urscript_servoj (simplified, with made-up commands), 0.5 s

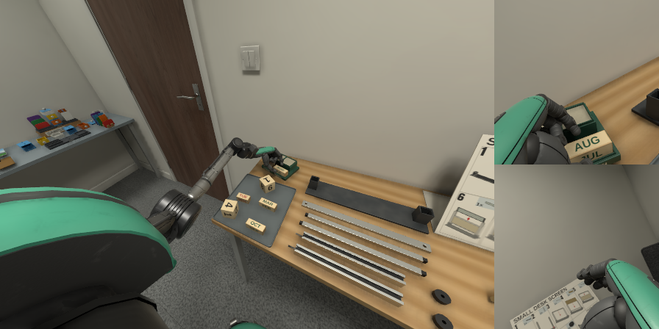R joints -20 8 89 141 104 -62 29, 268 -456 376, 83 50 -24, 56 -74 39, 96, tips 15 -12 123, 21 106 124, 4 106 125, -13 107 122, -28 104 102. L joints 43 30 -6 58 78 -58 -30, 658 307 49, 12 -51 -85, -95 20 -25, 19, tips 15 -23 124, 16 -71 125, 6 -43 74, -10 -40 66, -22 -39 59. Torso joints 220. Base. Head 36 32. Camera 140 53 531, 60 50 -63, 58 -81 -9
right: servoj([-0.3420, 0.1437, 1.5603, 2.4660, 1.8166, -1.0871, 0.5138])
right: rq_move(0)
right: set_thumb([0.015, -0.012, 0.123])
right: set_index([0.021, 0.106, 0.124])
right: set_middle([0.004, 0.106, 0.125])
right: set_ring([-0.013, 0.107, 0.122])
right: set_little([-0.028, 0.104, 0.102])
left: servoj([0.7420, 0.5265, -0.1105, 1.0156, 1.3535, -1.0154, -0.5224])
left: rq_move(205)
left: set_thumb([0.015, -0.023, 0.124])
left: set_index([0.016, -0.071, 0.125])
left: set_middle([0.006, -0.043, 0.074])
left: set_ring([-0.010, -0.040, 0.066])
left: set_little([-0.022, -0.039, 0.059])
set_torso([0.220])
set_base([0.000, 0.000, 0.0000])
set_head([0.6263, 0.5546])

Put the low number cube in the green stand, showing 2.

right: servoj([-0.3418, 0.1428, 1.5600, 2.4652, 1.8169, -1.0876, 0.5123])
left: servoj([0.4090, 0.6916, -0.0340, 1.6452, 1.0530, -0.9219, -0.0427])
left: rq_move(143)
left: set_thumb([0.015, -0.007, 0.124])
left: set_index([0.015, -0.086, 0.125])
left: set_middle([0.006, -0.043, 0.075])
left: set_little([-0.021, -0.039, 0.059])
set_base([0.000, 0.000, -0.0001])
